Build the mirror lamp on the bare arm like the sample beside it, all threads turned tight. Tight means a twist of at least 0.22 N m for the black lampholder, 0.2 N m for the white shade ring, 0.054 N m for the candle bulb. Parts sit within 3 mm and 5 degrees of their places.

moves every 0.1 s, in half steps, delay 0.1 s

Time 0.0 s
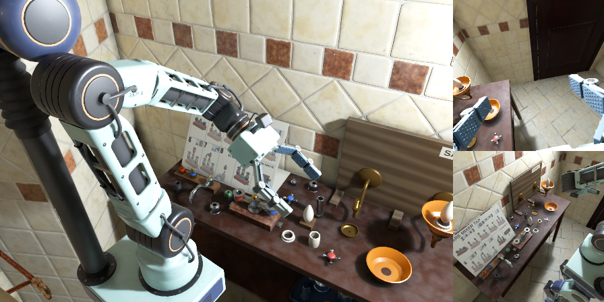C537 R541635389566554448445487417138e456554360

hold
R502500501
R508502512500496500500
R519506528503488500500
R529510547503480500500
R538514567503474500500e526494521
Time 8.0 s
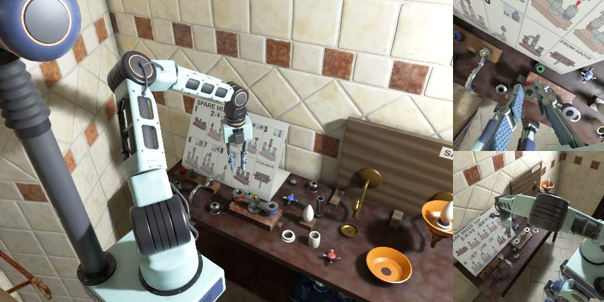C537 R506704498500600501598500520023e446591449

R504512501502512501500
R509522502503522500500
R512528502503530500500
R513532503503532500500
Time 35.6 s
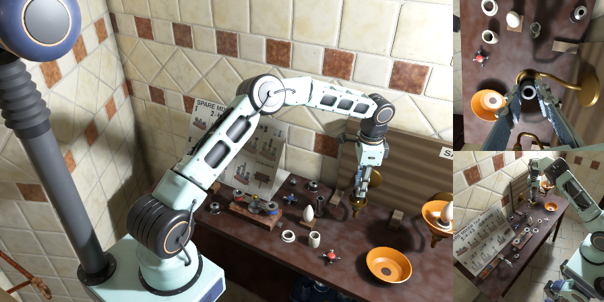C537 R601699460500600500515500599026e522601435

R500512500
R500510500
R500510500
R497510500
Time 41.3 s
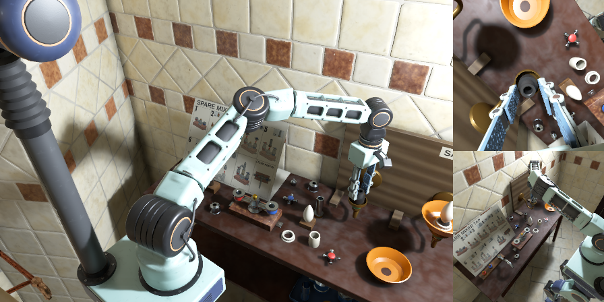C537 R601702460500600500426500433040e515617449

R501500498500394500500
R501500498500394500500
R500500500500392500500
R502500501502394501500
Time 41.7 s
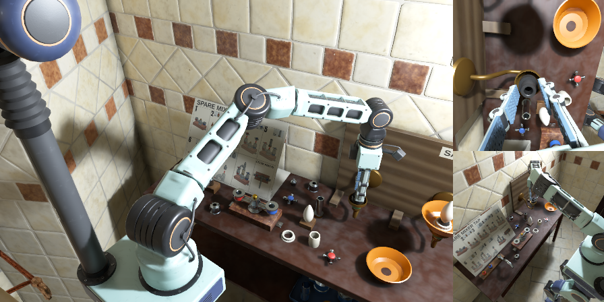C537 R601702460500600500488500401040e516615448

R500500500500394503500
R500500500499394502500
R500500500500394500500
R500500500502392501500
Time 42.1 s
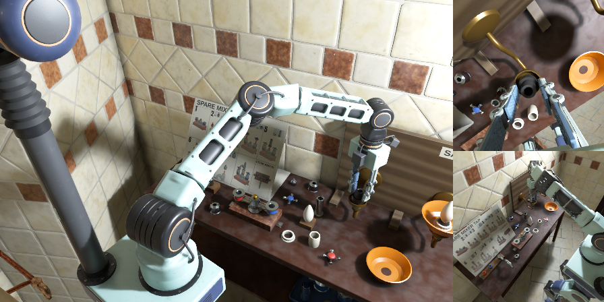C537 R601702460500600500564500423040e517612445

R500500500502394501500
R500500500500396500500
R500500500500392500500
R500500500500394503500
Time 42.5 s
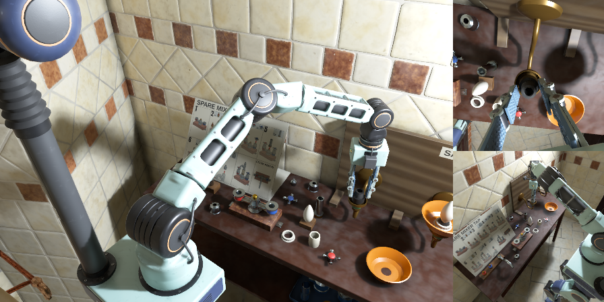C537 R601702460501600500600499504040e519607442

R501500498500394503500
R500500500502392501500
R500500500500392500500
R500502500500392500500
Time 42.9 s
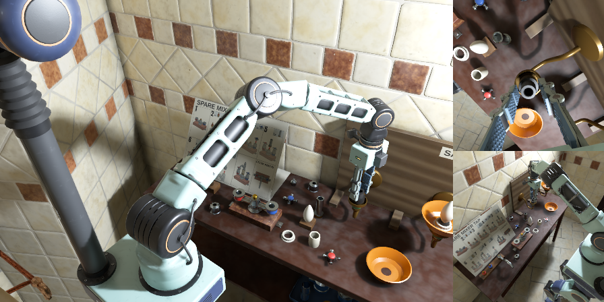C537 R601702460500600500573500569040e521605439

R500502500502394501500
R498504499500402503500
R500502500499438502500
R502500501500478500500
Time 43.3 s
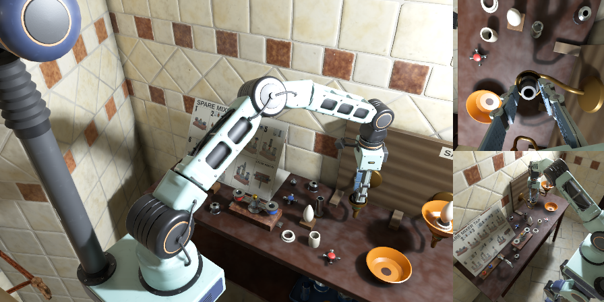C537 R601703460500600500497500600040e523602435

hold
hold
R500500500500502500477
hold
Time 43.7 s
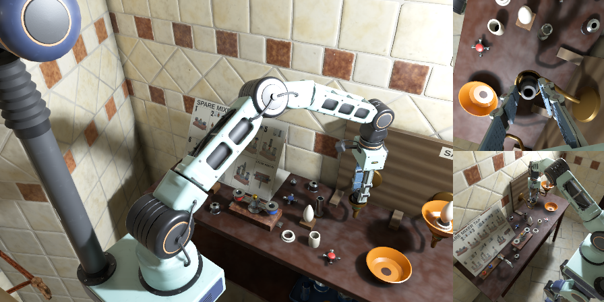C537 R601703460500600500492500600040e523602435

R500500500500500500500
hold
hold
hold
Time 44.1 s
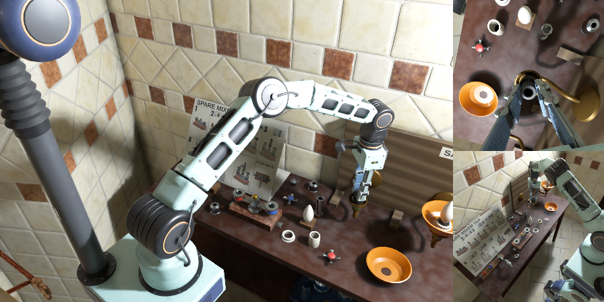C537 R601702460500600500493500600027e523602435

R500500500500508500500
R500500500500544500500
R500500500498584499500
R500500500498602499500
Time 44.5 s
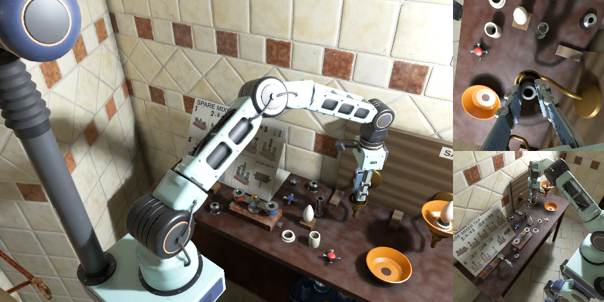C537 R601702460500600500507500600026e523602435

R500500500500606497500
R500500500498606499500
R500500500498606499500
R500500500498606499500
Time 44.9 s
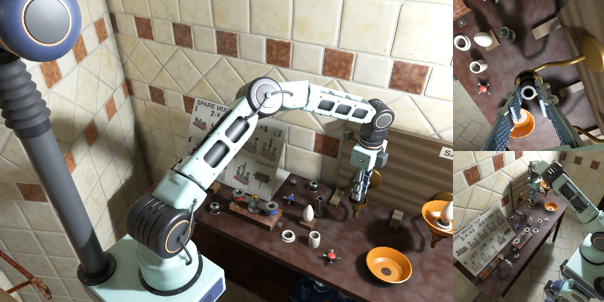C537 R601703460499600500576500565026e521605439

R500500500498606499500
R500500500498606499500
R500500500498606499500
R500500500497606497500
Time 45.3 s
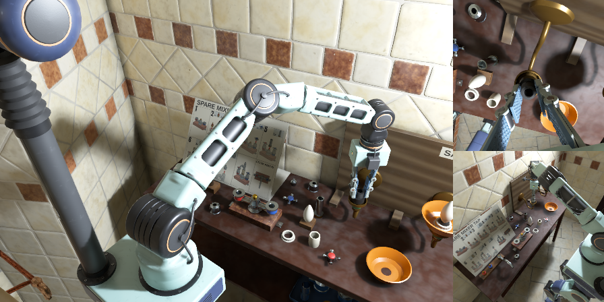C537 R601703460499600501599501490026e519609442

R500500500497606497500
R500500500497606497500
R500500500497606497500
R500500500497606497500
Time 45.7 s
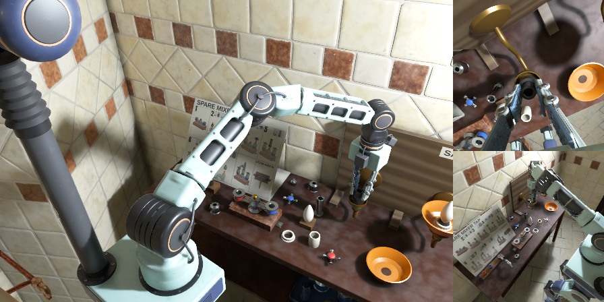C537 R602703460499600501561501421026e518612445

R499500502497606497500
R499500502497604497500
R499500502496606499500
R497500500497608500500
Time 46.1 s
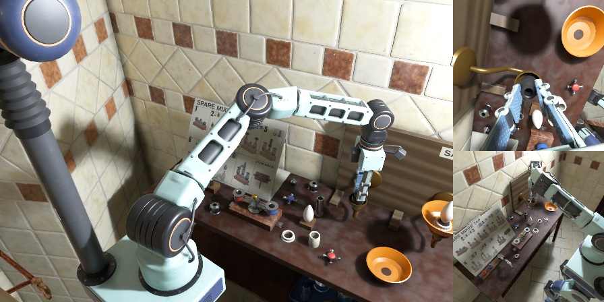C537 R602703460500600501475501403026e516616448

R497500500497606500500
R497500500497606500500
R497500500497606500500
R497500500500606500500
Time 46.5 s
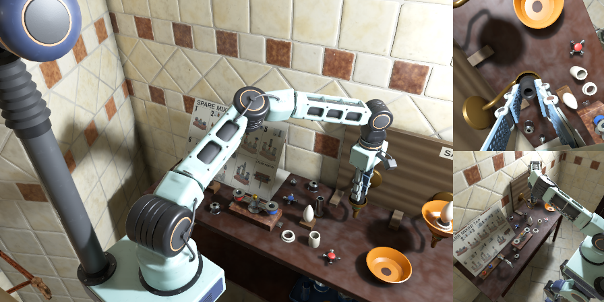C537 R602703460501600500418501443026e515618449

R497500500500606500500
R497500500500606500500
R497500500500606500500
R497500500498606499500
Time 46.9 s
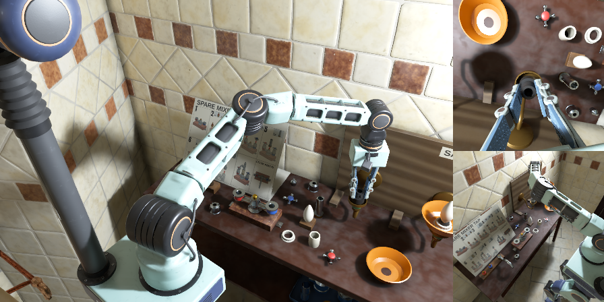C537 R602703460500600500402500520026e514621451

R496500502498606499500
R496500502498606499500
R496500502498600499500
R497500500498560499500
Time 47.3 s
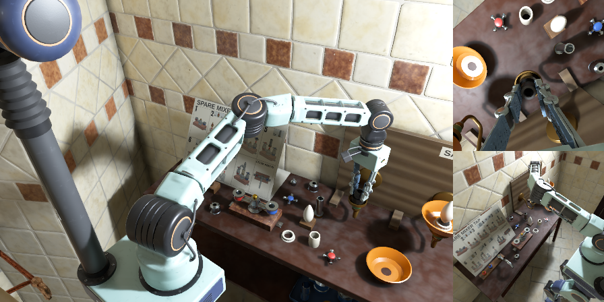C537 R601703460500600501455499589026e514624452

R497500500498522499500
hold
hold
R497500500499498502513
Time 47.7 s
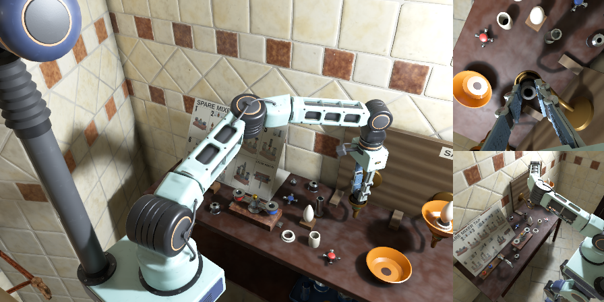C537 R601703460500600501473499596026e514625452

hold
hold
R500500500498500499500
R501500498498492499500
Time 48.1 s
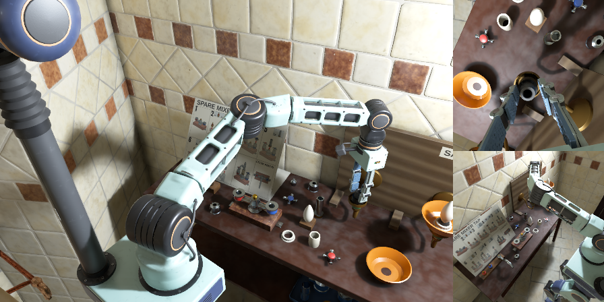C537 R601703460500600500472500596040e514625452

R501500498500454500500e500500500
R501498498502416501500
R501498498499398502500
R500498500500394500500
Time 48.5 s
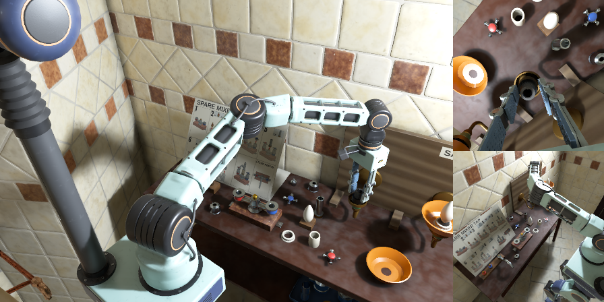C537 R601703460500600500442500581040e514624452

R500498500502394501500
R501498498500394503500
R503500500499394502500
R500502503500394500500e498494499
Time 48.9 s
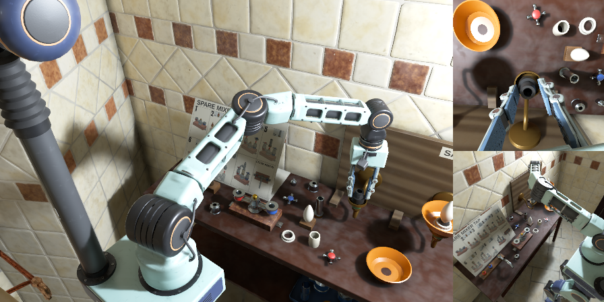C537 R601702460500600500401500514040e515621450

R499500502500394500500
R500500500500394500500
R500500500502394501500
R500500500502394501500
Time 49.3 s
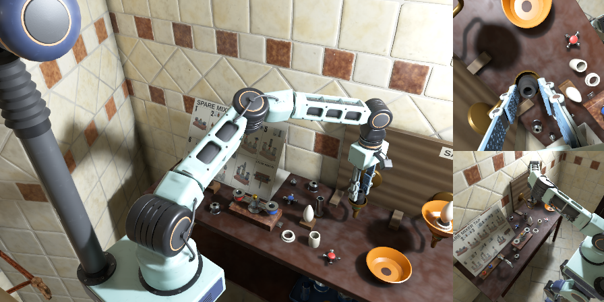C537 R601703460500600500421500438040e515619450

R501500498500394500500
R500498500499394502500
R499500502499396502500
R502500501502394501500
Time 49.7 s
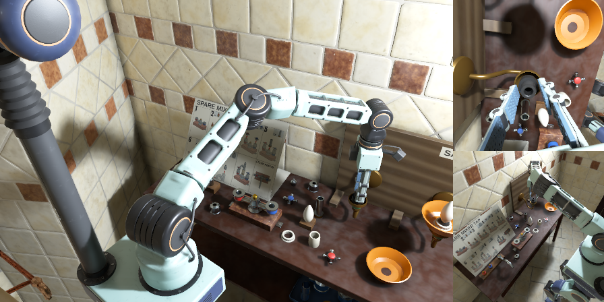C537 R601702460500600500491500400040e516615448

R500498500502394501500
R498500499500394500500
R500500500500392500500
R500500500500392503500
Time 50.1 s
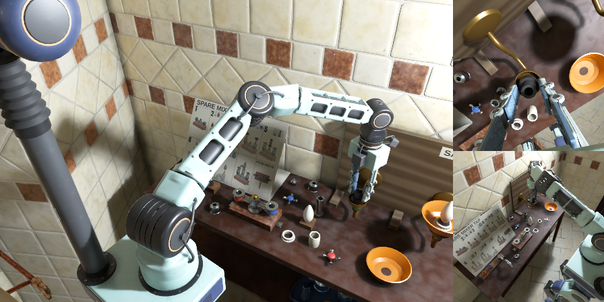C537 R601702460500600500565500424040e517612445

R500500500500396503500
R500500500502396501500
R500500500502396501500e503488490
R501498498500392500500
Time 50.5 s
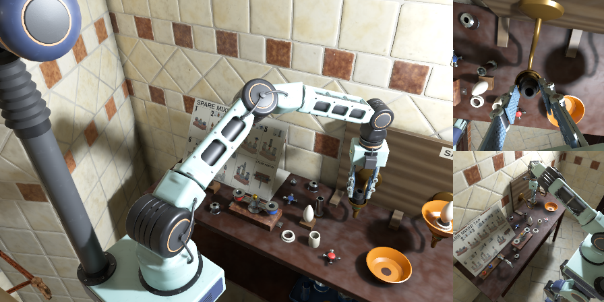C537 R601703460500600500600500495040e519608442

R500500500500394500500
R500500500502396501500
R500500500500394503500
R500502500499394502500
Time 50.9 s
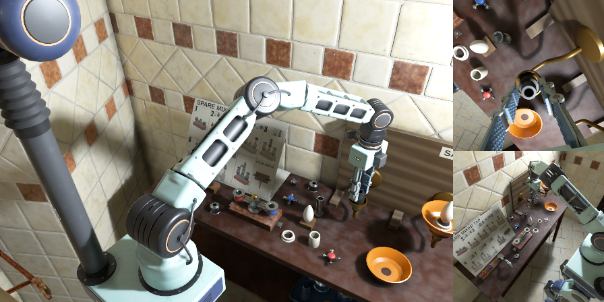C537 R601702460500600500565500576040e521605439

R500502500500396500500
R500502500502402501500
R500502500502440501500
R500502500500478500500
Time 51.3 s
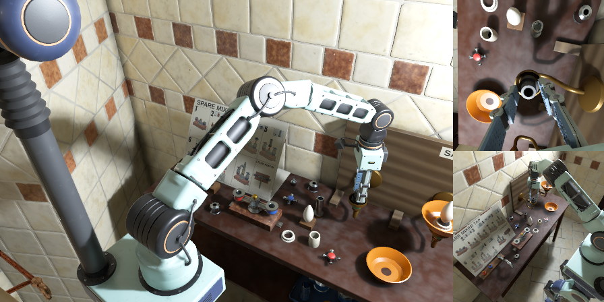C537 R601703460500600500502500600040e522603436

R500500500
hold
R500500500500500500477
hold
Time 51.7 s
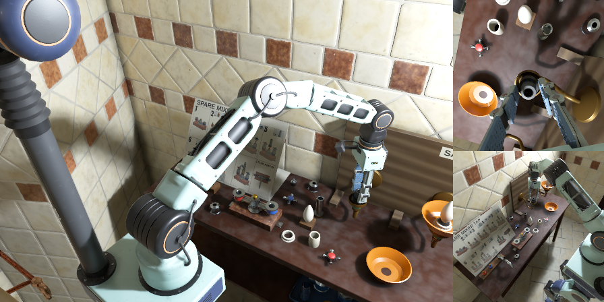C537 R601703460500600500492500600040e523602435

hold
hold
hold
hold
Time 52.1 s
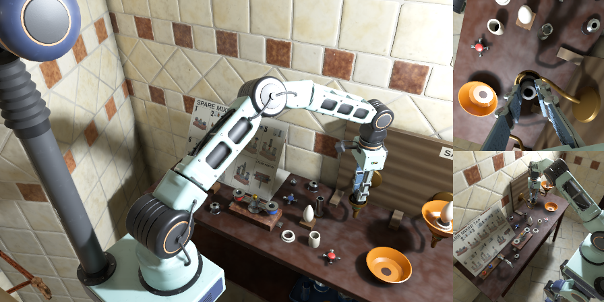C537 R601703460500600500492500600027e522602435

R500500500500508500500
R500502500500546500500
R500502500500586500500
R500502500498602499500
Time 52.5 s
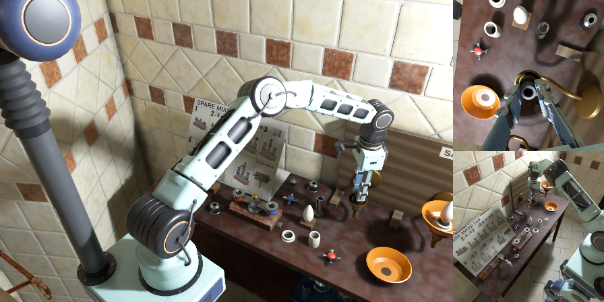C537 R601703460500600500516500599027e522603437

R502502501498606499500
R502502501498604499500
R502502501498606499500
R500500503498606499500
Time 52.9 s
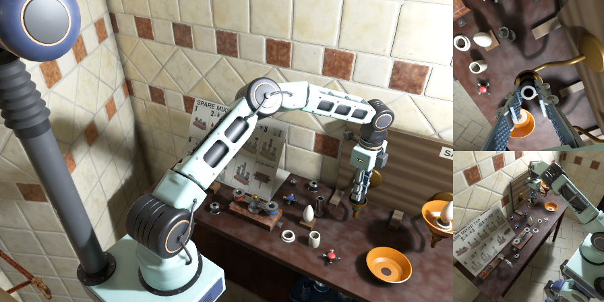C537 R601703460500600500576500565027e520606440

R502500501498606499500
R502500501498606499500
R502500501498608499500
R502500501498606499500
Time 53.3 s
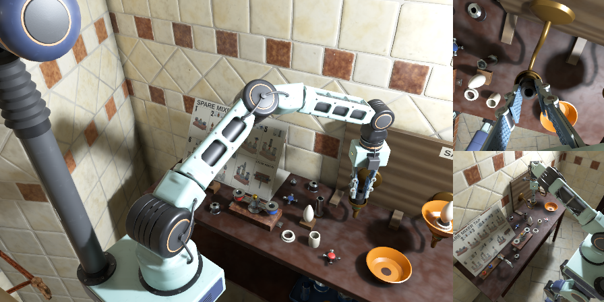C537 R601703460499600500598501479027e519610444

R502500501497604497500
R500500500497606497500
R500500500498606496500
R500500500498608496500
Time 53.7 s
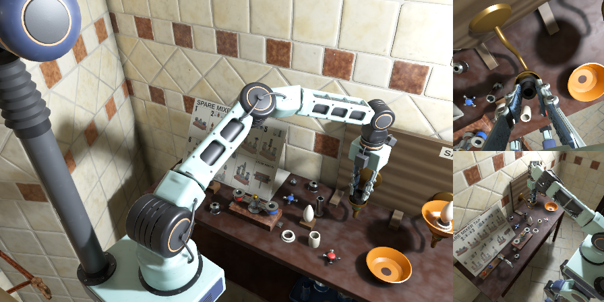C537 R602703460499600500561501421027e518613445

R500500500497606497500
R500500500497604497500
R500500500497606497500
R500500500497606500500
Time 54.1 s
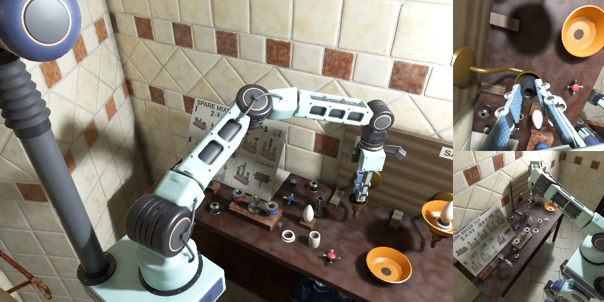C537 R602703460500600501475501403027e516617448

R500500500497608500500
R499500502497606500500
R499500502497606500500
R497500500497606500500
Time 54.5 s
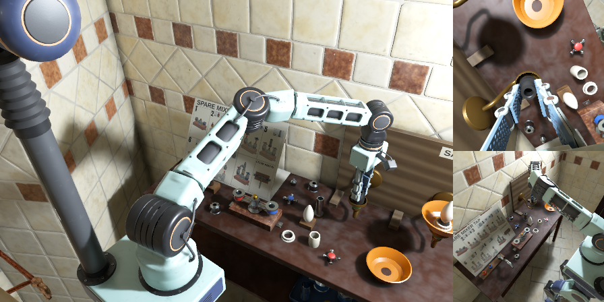C537 R602703460500600501418501443027e515619450

R497500500497606500500
R497500500500604500500
R497500500500606500500
R497500500500606500500
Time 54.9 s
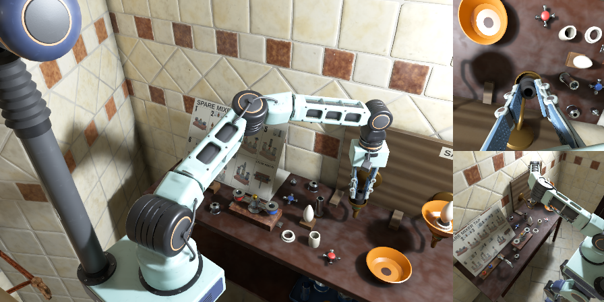C537 R602703460500600500402500520027e514622451

R497500500498608499500
R496500502498606499500
R496500502498600499500
R496500502498560499500
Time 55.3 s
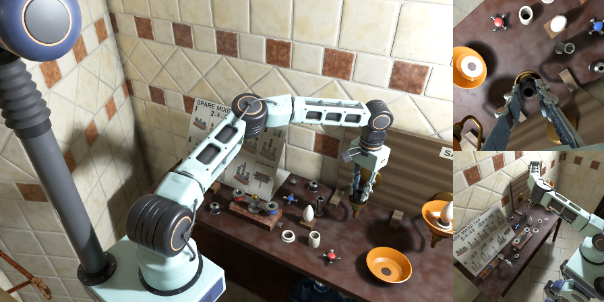C537 R601703460500600500447499585027e514624452

R497500500498520499500
hold
hold
R496500502497500500513
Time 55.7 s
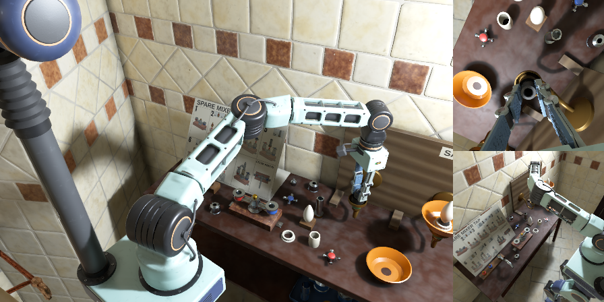C537 R601703460500600501472499596027e514625452

hold
hold
hold
R503500497500476500500
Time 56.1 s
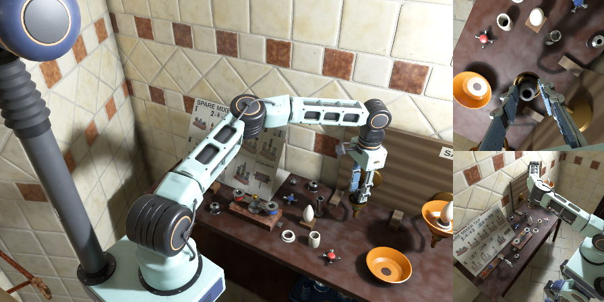C537 R601703460500600500472500596040e514625452

R501498498500432500500e503498500
R501498498502404501500
R501498498502396501500
R501498498500394500500
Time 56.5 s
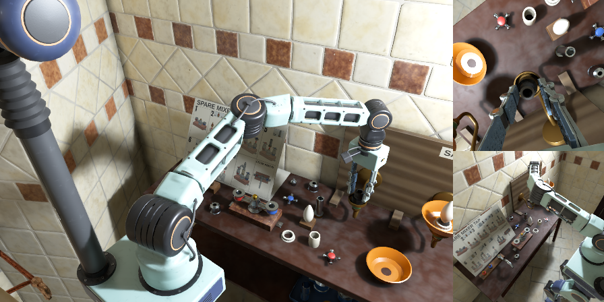C537 R601703460500600500421500561040e514623451

R500500500500392500500
R502500501499394502500
R503500500499394502500
R500500500502394501500
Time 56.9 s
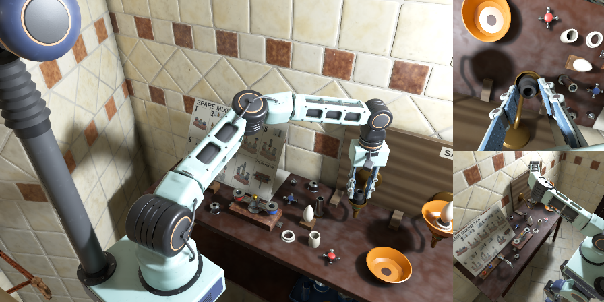C537 R602703460500600500400500494040e515621451

R499500502502394501500e501488496
R500498500500396500500
R500500500500394500500
R500500500499394502500
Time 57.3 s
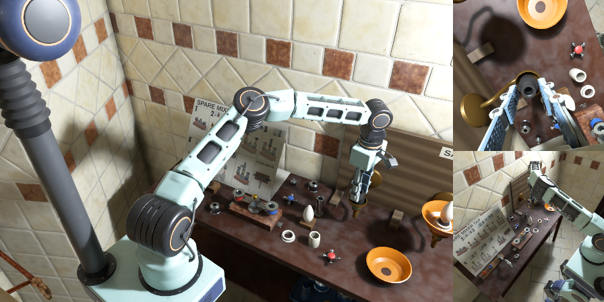C537 R601703460500600500436500424040e515618449

R502500501500396503500
R500500500502394501500
R500500500502392501500
R500498500500394500500
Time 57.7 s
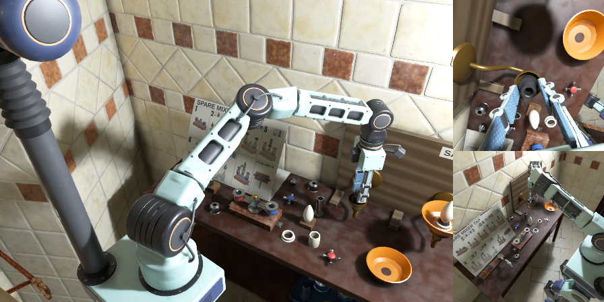C537 R601703460500600500511500401040e516615447

R500500500500394500500e501490496
R500500500500396500500
R499500502502394501500
R500500500500394503500
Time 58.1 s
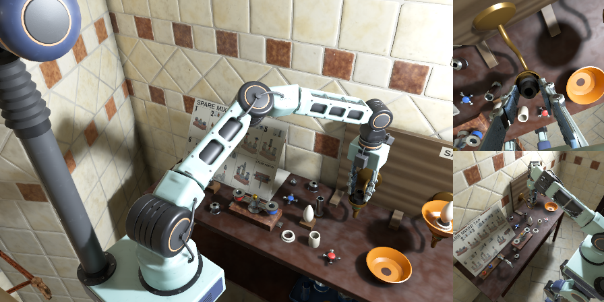C537 R601703460500600500579500439040e517612446

R501500498499394502500
R500498500500394500500
R497500500502394501500
R500500500502396501500
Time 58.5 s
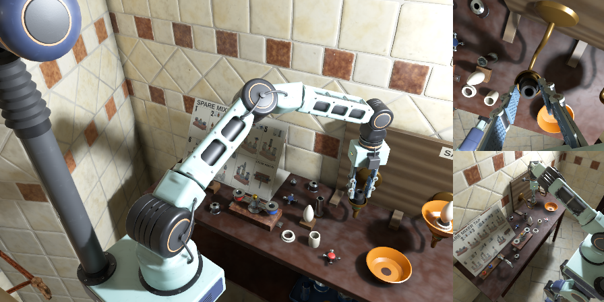C537 R601703460500600500597500526040e519608442

R501500498500394500500
R500500500499394502500
R500500500499394502500
R501502498500394503500
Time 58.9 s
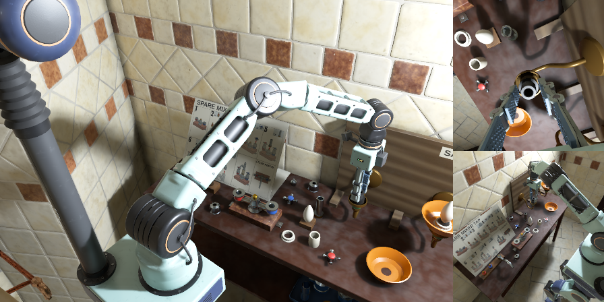C537 R601703460500600500557500582040e520605440

R500502500502394501500
R501502498500420500500
R500502500500462500500
hold
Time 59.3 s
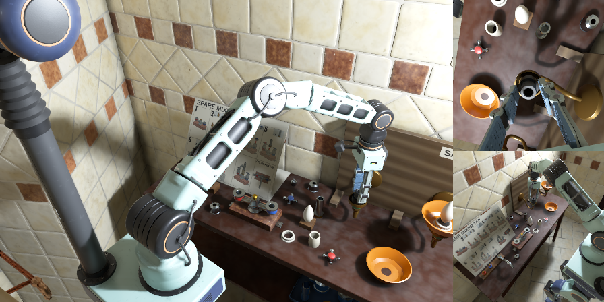C537 R601703460500600500494500600040e522603436

hold
hold
R500500500500500500477
hold
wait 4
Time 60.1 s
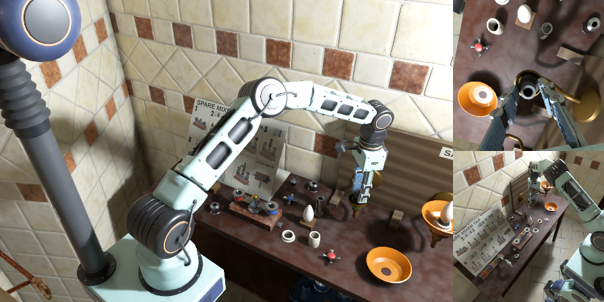C537 R601703460500600500493500600035e523603436

hold
R498500499
R500500497500524500500
R499500502500566500500
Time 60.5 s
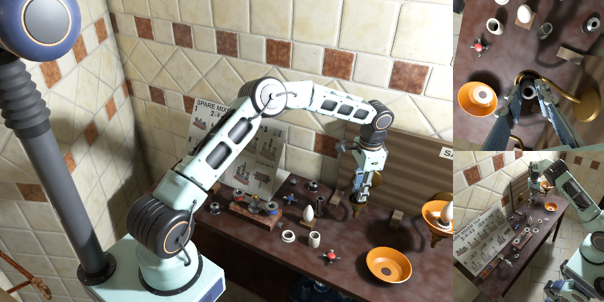C537 R601703460500600500500500600026e522603436

R499500502500596500500
R499500502498606499500
R499500502498606499500
R499500502498606499500
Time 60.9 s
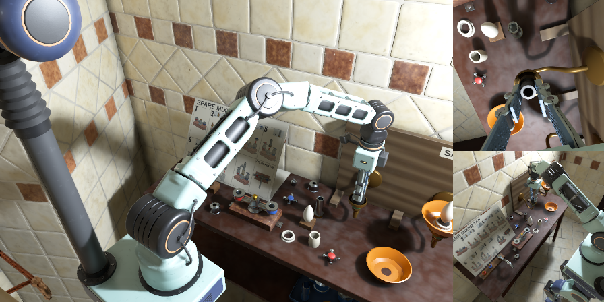C537 R601703460500600500570500572026e520606440

R499500502498604499500
R499500502498606499500
R499500502498606499500
R499500502498606499500
